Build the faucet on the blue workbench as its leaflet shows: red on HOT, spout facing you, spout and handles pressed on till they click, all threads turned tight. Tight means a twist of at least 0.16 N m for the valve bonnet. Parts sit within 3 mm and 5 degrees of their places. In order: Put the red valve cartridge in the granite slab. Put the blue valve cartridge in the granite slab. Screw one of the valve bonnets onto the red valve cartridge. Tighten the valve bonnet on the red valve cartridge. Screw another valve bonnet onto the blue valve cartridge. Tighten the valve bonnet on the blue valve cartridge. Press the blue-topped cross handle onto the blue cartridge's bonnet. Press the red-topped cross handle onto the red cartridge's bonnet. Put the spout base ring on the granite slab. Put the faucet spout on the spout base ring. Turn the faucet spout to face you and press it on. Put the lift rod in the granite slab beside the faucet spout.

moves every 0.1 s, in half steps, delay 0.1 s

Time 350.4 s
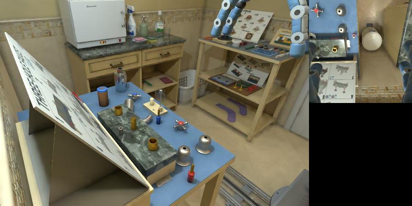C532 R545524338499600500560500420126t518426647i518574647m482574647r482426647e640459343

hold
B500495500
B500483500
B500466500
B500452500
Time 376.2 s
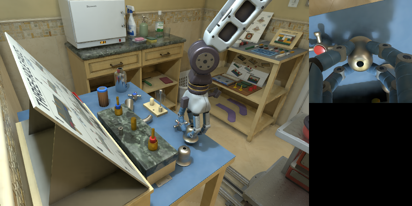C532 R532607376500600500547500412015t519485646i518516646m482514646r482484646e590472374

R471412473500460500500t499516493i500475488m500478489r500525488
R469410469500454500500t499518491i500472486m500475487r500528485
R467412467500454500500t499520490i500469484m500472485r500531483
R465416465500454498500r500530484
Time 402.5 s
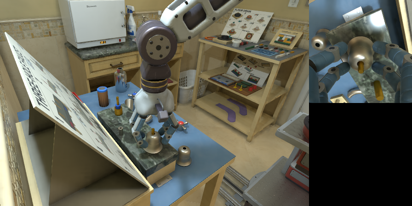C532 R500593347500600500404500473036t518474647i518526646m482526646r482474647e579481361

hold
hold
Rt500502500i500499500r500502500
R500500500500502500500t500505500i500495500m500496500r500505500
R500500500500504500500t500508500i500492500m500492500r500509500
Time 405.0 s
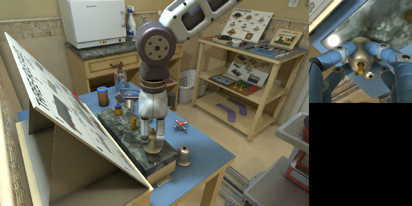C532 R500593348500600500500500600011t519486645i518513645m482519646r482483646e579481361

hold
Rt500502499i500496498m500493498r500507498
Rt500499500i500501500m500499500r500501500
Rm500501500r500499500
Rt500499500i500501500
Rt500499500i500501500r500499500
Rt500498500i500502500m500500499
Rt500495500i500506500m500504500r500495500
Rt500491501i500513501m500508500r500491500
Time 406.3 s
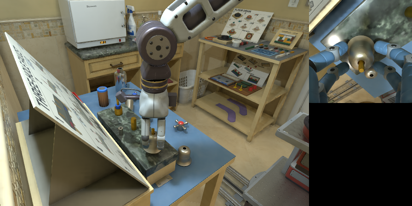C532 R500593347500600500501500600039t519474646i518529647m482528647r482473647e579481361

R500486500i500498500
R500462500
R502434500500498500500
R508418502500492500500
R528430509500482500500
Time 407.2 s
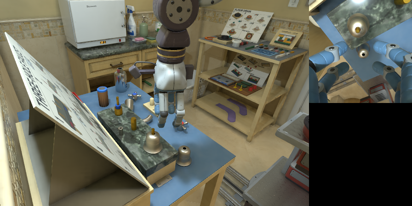C532 R511577351500600500482500598037t519474646i518527646m482527647r482473647e593470364

R542568513500460500500
R530582509500462500500
R522584505500464500500
R518574505500468500500
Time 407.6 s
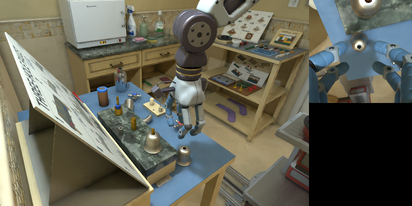C532 R520590354500600500456500590037t519474646i518527646m482527647r482473647e594470365

R514560504500476500500
R510536504500484500500
R504516502
hold
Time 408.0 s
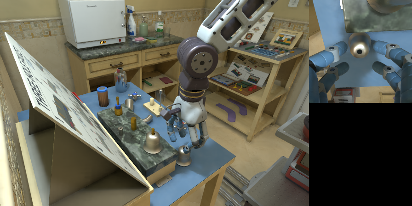C532 R523603355500600500440500580037t519474646i518527646m482527647r482473647e589473364

hold
hold
R502520498
R502538498
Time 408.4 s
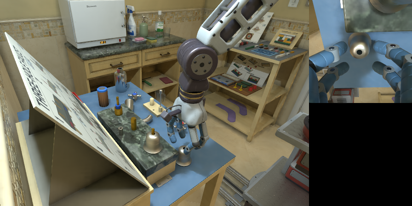C532 R523603355500600500440500580037t519474646i518527646m482527647r482473647e589473364

R502546500
R502538500
R502524500
R502510500
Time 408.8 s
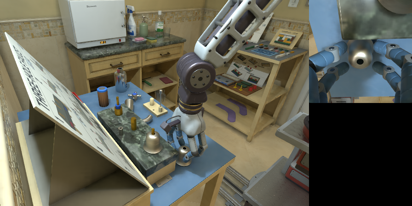C532 R524612354500600500440500580037t519474646i518527646m482527647r482473647e584476363

hold
hold
Rt499501500i500499500m500498500r500502500
Rt499504500i500495500m500495500r500506500
Rt500508500i500492500m500492500r500509500
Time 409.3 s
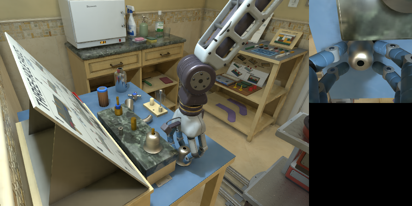C532 R524612355500600500440500580036t518474646i518527646m482526647r482474647e584477363

Rt500510500i500489500m500490500r500510500
Rt500510500i500489500m500489500r500506500
Rt500499500i500501500m500495500r500506500
Rt500504499i500494498m500494498r500506498
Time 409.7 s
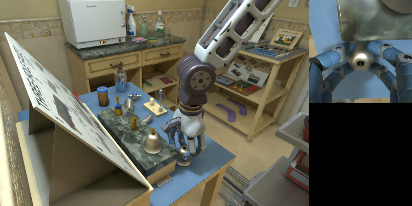C532 R524612355500600500440500580020t518483647i518518648m482517647r482482647e584477363

Rt500513494i500481492m500482492r500518492
Rt500518493i500475489m500476489r500523489
hold
R500494500i500478490m500479490
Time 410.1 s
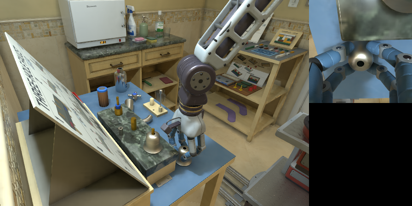C532 R524612355500600500440500580016t519484646i518516646m482515646r482485646e584477363

R498470500500494500500m500479490
R494442502500482500500
R488422504500448500500
R484416508500412500500t499516492i500476489m500478489r500522489
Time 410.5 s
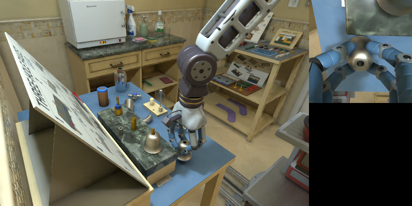C532 R523605355500600500432500574016t519484646i518516646m482515646r482485646e587474364

R482412509498392500500t499518491i500473487m500475487r500525487
R480414511500390498500t499520490i500470485m500472485r500528486
R476418511500388498500t499521490i500469484m500470484r500529485
R472424515500388500500
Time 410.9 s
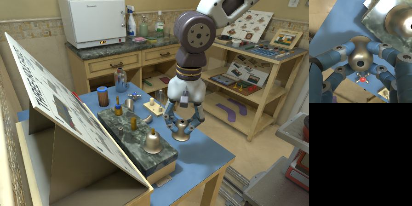C532 R519587357500600500400500508015t519485646i518516646m482515646r482486646e595469366

R463438519498388500500
R451454523500388500500
R437476532500388498500
R429488538500388498500
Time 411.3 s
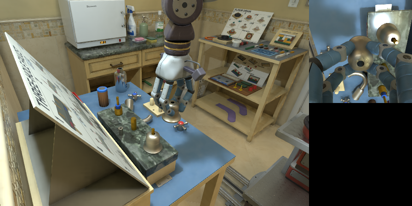C532 R511575361500600500425500434015t519485646i518516646m482514646r482486645e596469368

R421498540500388500500
R421498540500388502500
R421500540500388500500
R421500540500388500500
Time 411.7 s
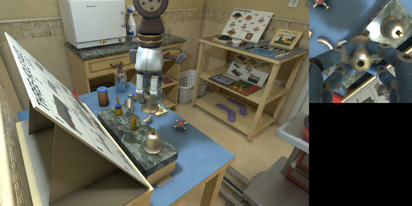C532 R495574369500600500495500400015t519485646i518516646m482514646r482486645e584476371

R419502540500388500500
R419500540498390500500
R423500538498394500500
R431500536500400502500
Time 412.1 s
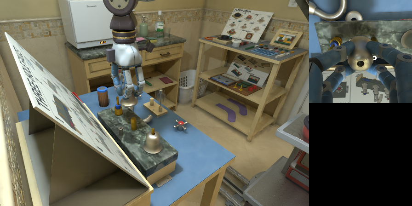C532 R478574377501600499568499426015t519485646i518516646m482514646r482486645e571487375

R445500530500420502500
R461500519500442502500
R478500511500470502500
hold
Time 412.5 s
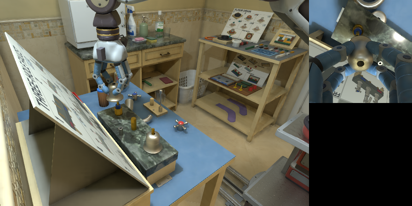C532 R468574382500600500595500470015t519485646i518516646m482514646r482486645e562499378

hold
R500498498500500500500i501469483m501471484r501528485
Ri501469483m501471484r501528485
R500500500i501469483m501471484r501528485
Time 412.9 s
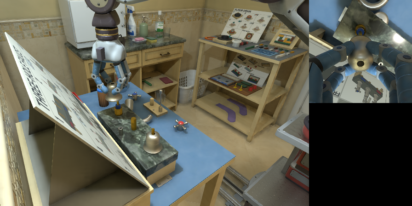C532 R468574383500600500596500471015t519485646i518516646m482514646r482486645e561500378

Ri501469484m501471485r501528486
Rt498521490i501469484m501471485r501528486
R504502510i501469484m501471485r501528486
R511510530i501469484m501471485r501528486
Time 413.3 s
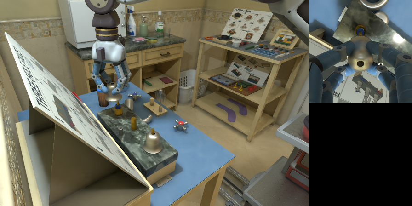C532 R468575383500600500596500471015t519485646i518516646m482514646r482486646e561500378

R511524534i501469484m502471485r502528486
R507542520i502469484m502471485r502528486
R502550504i502469484m502471485r502528486
R502548502i502469484m502471485r502528486
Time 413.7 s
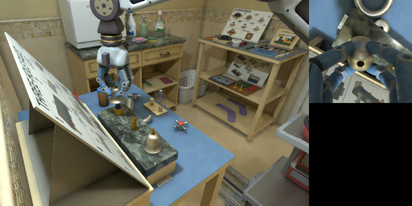C532 R469581388500600500596500471015t519485646i518516646m482514646r482486646e562499380

R500538500i502469484m502471485r502528486
R500534500i502469484m502471485r502528486
R500528500i502469484m502471485r502528486
R500526500i502469484m502471485r502528486
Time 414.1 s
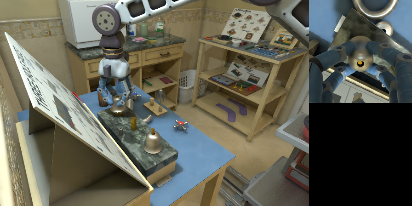C532 R469589388500600500596500471015t519485646i518516646m482514646r482486646e560501380

R500520500i502469484m502471485r502528486
R500510500i502469484m502471485r502528486
Ri502470484m502471485r502528486
Ri502470484m502471485r502528486
Ri502470484m502471485r502528486
R500504500500524500500t499519491i502473486m502474487r502525488
